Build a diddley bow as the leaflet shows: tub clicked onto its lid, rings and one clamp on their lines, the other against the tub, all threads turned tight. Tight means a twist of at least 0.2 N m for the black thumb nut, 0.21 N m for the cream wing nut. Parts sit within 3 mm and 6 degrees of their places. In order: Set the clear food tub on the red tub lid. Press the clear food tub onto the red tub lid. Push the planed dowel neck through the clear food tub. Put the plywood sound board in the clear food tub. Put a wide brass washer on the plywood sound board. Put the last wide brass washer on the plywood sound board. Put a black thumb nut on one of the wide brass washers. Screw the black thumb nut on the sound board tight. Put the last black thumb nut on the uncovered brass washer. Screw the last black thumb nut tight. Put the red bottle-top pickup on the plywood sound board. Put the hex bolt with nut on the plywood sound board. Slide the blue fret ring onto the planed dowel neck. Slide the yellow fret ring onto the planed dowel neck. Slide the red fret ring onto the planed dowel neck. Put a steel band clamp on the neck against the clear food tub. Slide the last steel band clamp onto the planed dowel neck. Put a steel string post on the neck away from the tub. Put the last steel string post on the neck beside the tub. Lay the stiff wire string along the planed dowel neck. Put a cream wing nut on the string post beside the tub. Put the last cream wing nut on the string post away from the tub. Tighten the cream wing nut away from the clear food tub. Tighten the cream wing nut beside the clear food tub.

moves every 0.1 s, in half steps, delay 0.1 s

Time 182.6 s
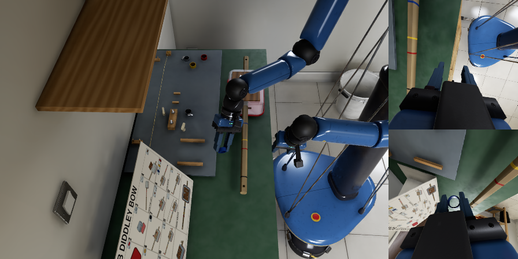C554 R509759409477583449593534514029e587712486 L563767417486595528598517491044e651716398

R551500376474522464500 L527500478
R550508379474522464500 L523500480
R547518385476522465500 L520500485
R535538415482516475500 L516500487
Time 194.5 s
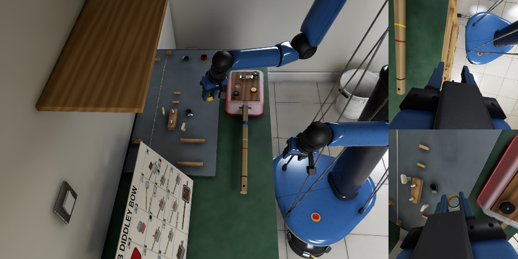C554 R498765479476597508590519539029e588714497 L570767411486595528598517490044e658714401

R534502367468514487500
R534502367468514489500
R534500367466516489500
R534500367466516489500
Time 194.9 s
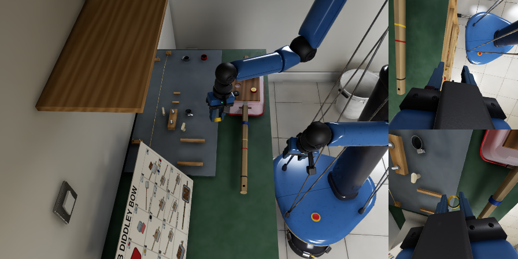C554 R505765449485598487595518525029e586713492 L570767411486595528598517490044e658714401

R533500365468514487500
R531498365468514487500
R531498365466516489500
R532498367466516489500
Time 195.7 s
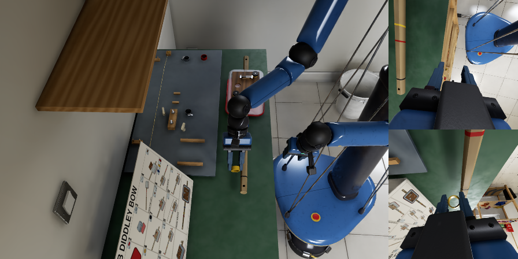C554 R519764391493583445600506497029e582708477 L570767411486595528598517490044e658714401

R523516399474512492500
R515530431483510495500
R509524466491506497500
hold
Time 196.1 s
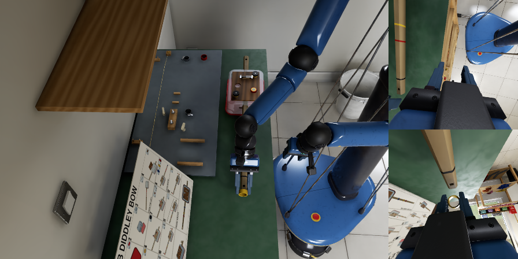C554 R523768375493575435599500490029e580704470 L570767411486595528598517491044e658714401

R500500500
hold
R500504500
R500518500498500500500
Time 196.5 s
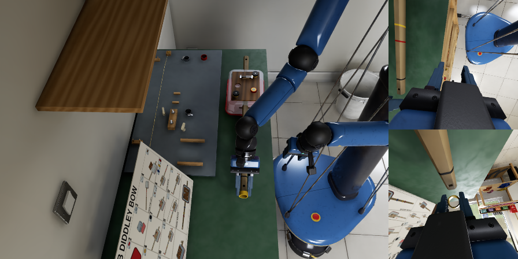C554 R523768375493575434599500490029e580704470 L570767411486595528598517490044e658714401

R500530502
R501536506
R501532508500500498500
R502520514
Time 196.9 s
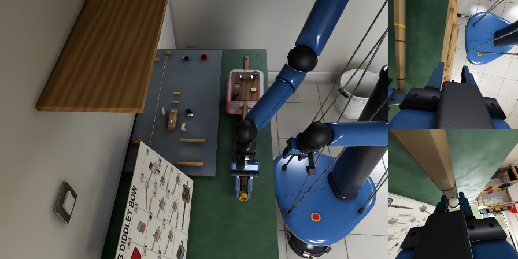C554 R523775376493575434599500490029e579703469 L570767411486595528598517491044e658714401

R503506520
R503502522
R503500518
hold
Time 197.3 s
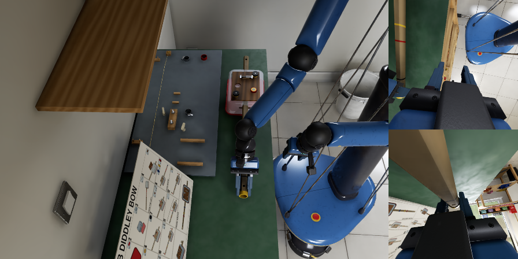C554 R524777380494575434599499490029e581705472 L570767411486595528598517490044e658714401

R500500502
hold
hold
R502498528
R505498560
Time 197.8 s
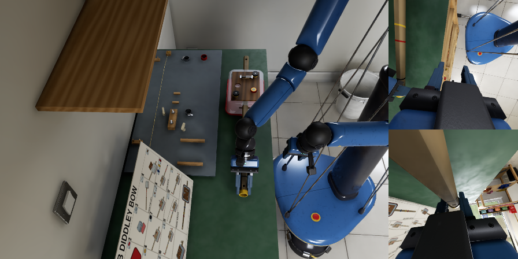C554 R524776382494575434599499490029e582707474 L570767411486595528598517491044e658714401

R510500575
R510500579
R509500582
R507500580500500502500
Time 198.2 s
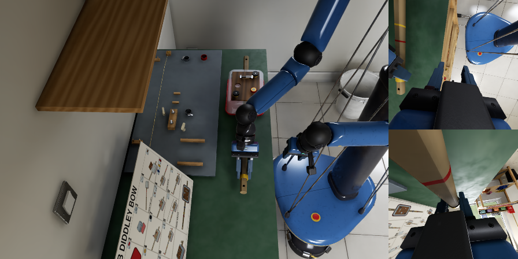C554 R526776398493575434599499490029e588712484 L570767411486595528598517490044e658714401

R506500578
R509500580
R510500579
R509500580
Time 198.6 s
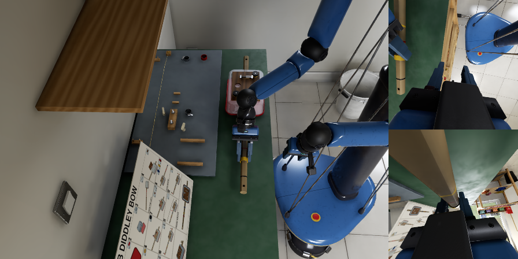C554 R528776418493574434599500490029e599717497 L570767411486595528598517491044e658714401

R508500576
R508500564
R504500536
R500502510502500500500
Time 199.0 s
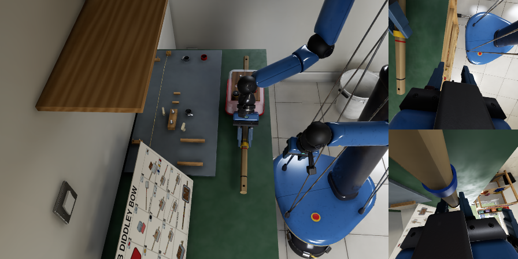C554 R529776431493574434599500490029e605718502 L570767411486595528598517490044e658714401

hold
R500500498
hold
R501500508
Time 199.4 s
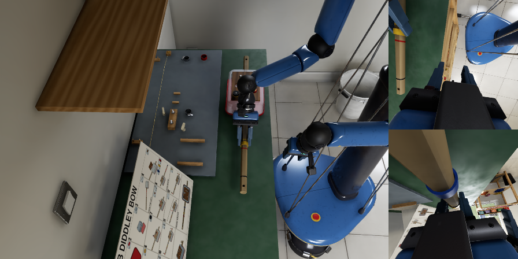C554 R529776431493575434599500490029e605718501 L570767411486595528598517490044e658714401

R502500516
R503500520
R503500518500500500510
R502500510500500498509
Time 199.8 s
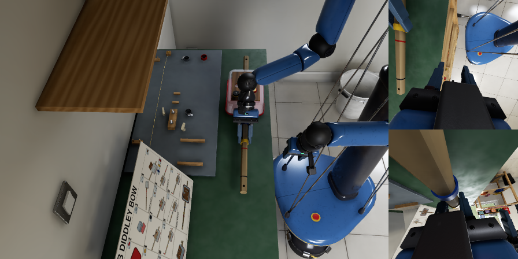C554 R530776435493575434599500490029e607718503 L570767411486595528598517490044e658714401

hold
R500500500500500500500
R500496500
R502472500
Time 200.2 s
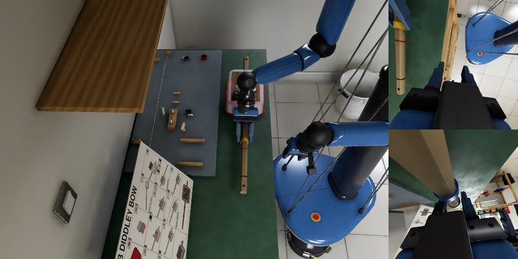C554 R530776435493575434599500490038e607718503 L570767411486595528598517490044e658714401

R501444504502500500500
R496426515506500501500
R491422532511498502500
R481442570523492504500
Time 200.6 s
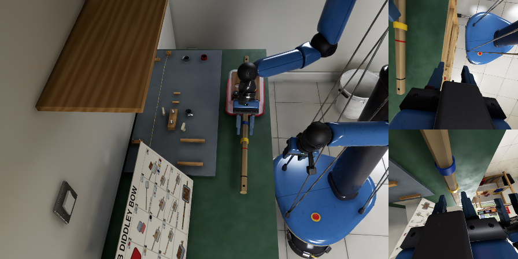C554 R529761439493578437600501490038e608718503 L570767411486595528598517490044e658714401

R470466606535490507503
R463486625544488507500
R462500632546488507500
R461504636548488507500
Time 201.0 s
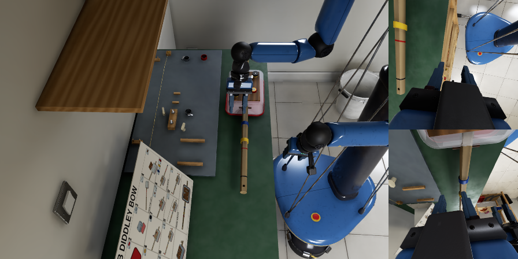C554 R522757465492592462600508500041e603717503 L570767411486595528598517491044e658714401

R463504635548488507500
R463502635548488507500
R461502636548488507500
R461502636548488509500
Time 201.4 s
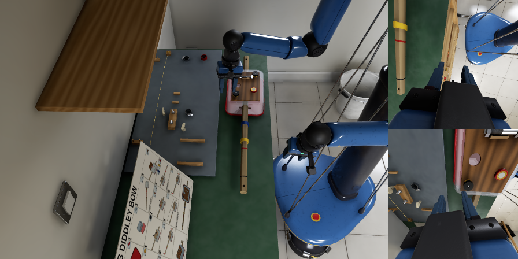C554 R514757494489599495599511512041e598717504 L570767411486595528598517491044e658714401

R461502638548486509503
R461498638548486509500
R461496636548488509500
R461496636548488507500
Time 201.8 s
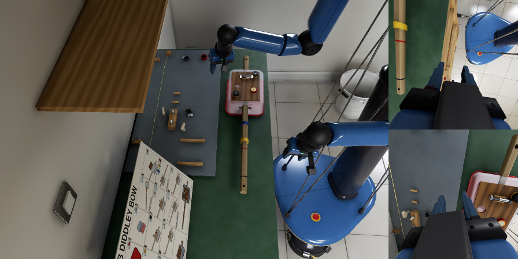C554 R506757520483596524596511524043e595716505 L570767411486595528598517491044e658714401

R459496636550488506500
R458494634548486509500
R460500630548486509500
R464526617544488507500
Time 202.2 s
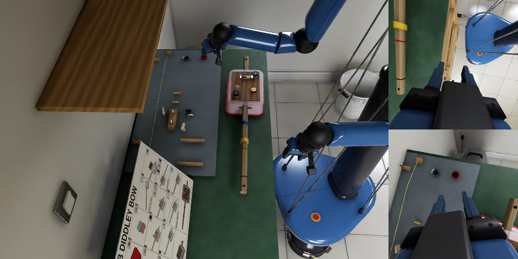C554 R497756550475581553593506535044e592715507 L570767411486595528598517491044e658714401

R471554598535490507503
R482570566523492504500
R489568534514494502500
R494542513
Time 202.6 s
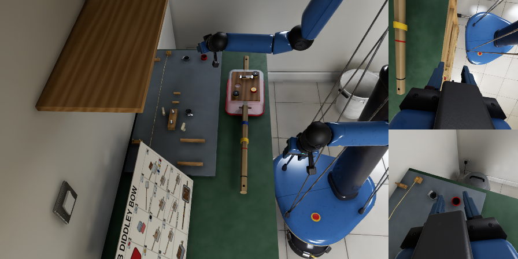C554 R492770569468565569591500542047e587714511 L570767411486595528598517490044e658714401

R498516500
R500502498
hold
hold
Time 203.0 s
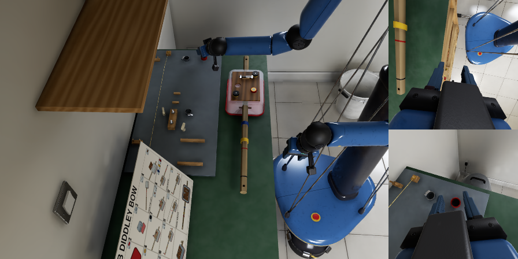C554 R492772569468564569591500542047e586714511 L570767411486595528598517490044e658714401

hold
R501520504500500500496
R501538504500500502495
R501536504
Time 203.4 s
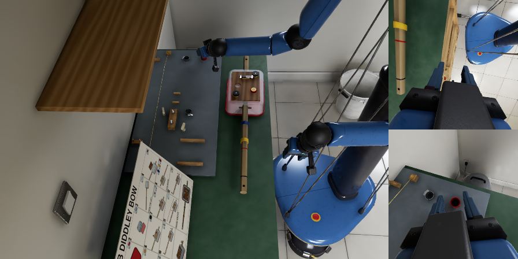C554 R492776570467564569591500542047e585713512 L570767411486595528598517490044e658714401

R500528502
R500522500
R500518500
R500510500
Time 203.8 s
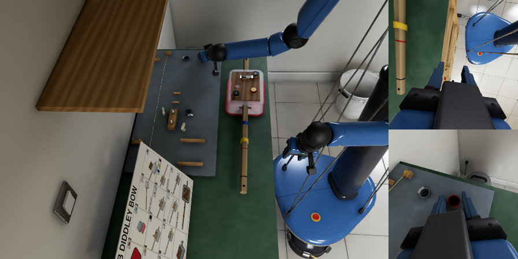C554 R492781570467564569591500542042e583713512 L570767411486595528598517490044e658714401

hold
hold
R502500500500500500482
hold
hold
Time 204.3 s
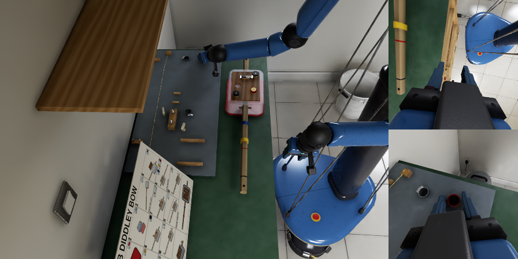C554 R492782570467564569591501543042e582712512 L570767411486595528598517490044e658714401

R500500500
hold
hold
hold
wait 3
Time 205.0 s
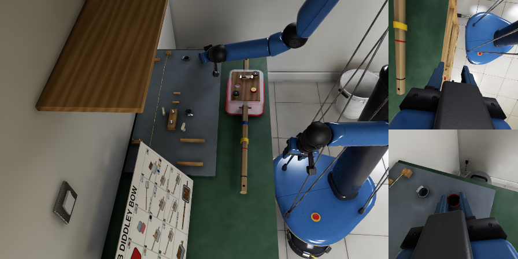C554 R492782570467564569590501543029e582712512 L570767411486595528598517490044e658714401

R500492500
R500478500
R500468500
R500466500
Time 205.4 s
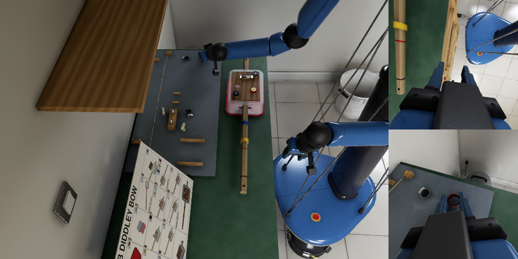C554 R492778570467564569590501543029e584713512 L570767411486595528598517490044e658714401

R500472500
hold
hold
R500500500
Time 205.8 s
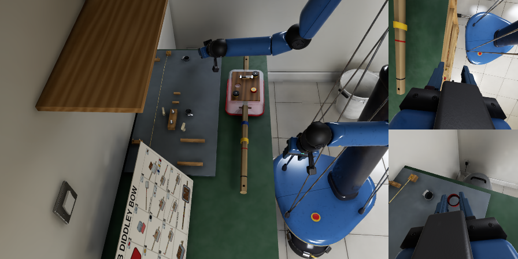C554 R492774570467564569591501543029e585713511 L570767411486595528598517490044e658714401

hold
R501484494498500498500
R504454485496502499500
R508440460492504499500
R514446423483506497500
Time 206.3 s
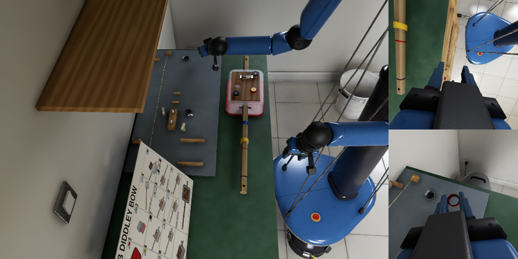C554 R492768567468566568591501542029e588714510 L570767411486595528598517490044e658714401

R518466394475506496500
R519488378471508494500
R522502371470508493500
R522506371471508494500
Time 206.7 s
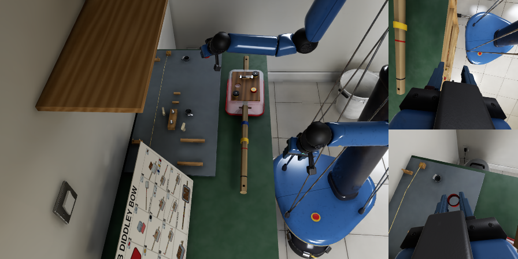C554 R496762543473578556593505536029e592715506 L570767411486595528598517490044e658714401

R522506371469508495500
R522506369467508495500
R522504369468510493500
R522504367468510493500
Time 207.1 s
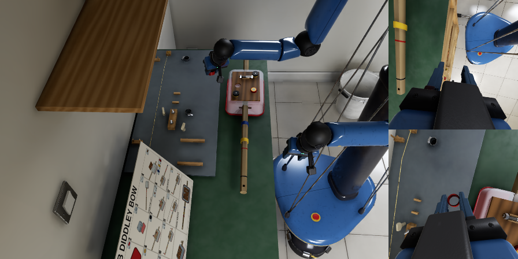C554 R501763515479590538595510529029e592715502 L570767411486595528598517490044e658714401

R522504367469508495500
R522504367469508495500
R522502367469508495500
R522502369468508493500
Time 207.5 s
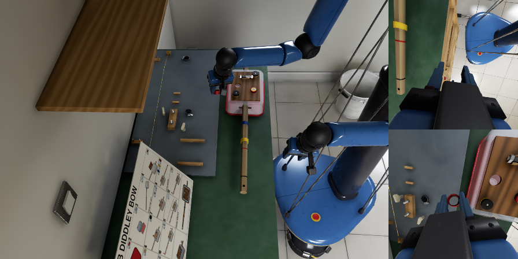C554 R506763486485597518597511521029e591715498 L570767411486595528598517490044e658714401

R522502367467510493500
R519500365467510495500
R520500367469508495500
R522500367469508495500
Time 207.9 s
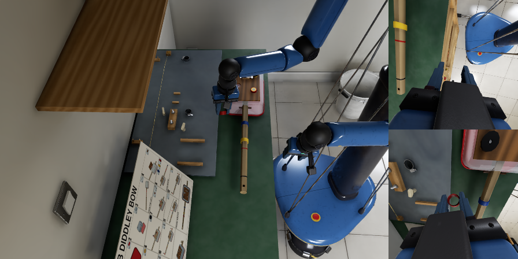C554 R511763457490599495599511512029e588714493 L570767411486595528598517490044e658714401

R521500365469510495500
R522498367467510495500
R520498367467508495500
R520498367469508495500
